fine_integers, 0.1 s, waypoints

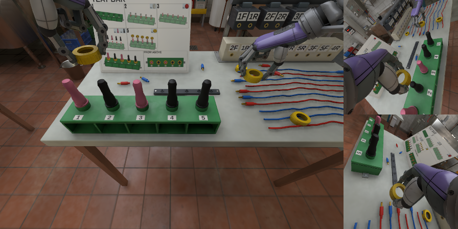R 566 -259 929, 0 0 -100, 47 88 0, 44, tips 15 17 124, 24 76 126, 6 77 125, -10 43 56. L 480 179 1037, 0 0 -100, -70 71 0, 44, tips 14 -16 124, 24 -74 125, 7 -76 125, -10 -43 56. Base. Head 0 50. Camera 198 0 1168, 64 0 -77, 0 -100 0
56600,-25903,92870,7624,30432,-25,4442,1476,1688,12444,2361,7597,12570,622,7664,12523,-1001,4270,5589,48043,17855,103732,-11906,29012,17,4369,1443,-1641,12420,2397,-7392,12533,697,-7628,12523,-990,-4283,5596,0,0,0,5,8740

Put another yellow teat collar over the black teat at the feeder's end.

53527,-19710,96443,4903,30978,-21,2944,1547,3202,12245,2264,6798,12464,619,6833,12353,-998,4274,5576,48046,17861,103718,-12014,28974,49,2863,1552,-3147,12208,2275,-6826,12449,649,-6750,12324,-988,-4287,5589,-31,82,-2,-145,8781
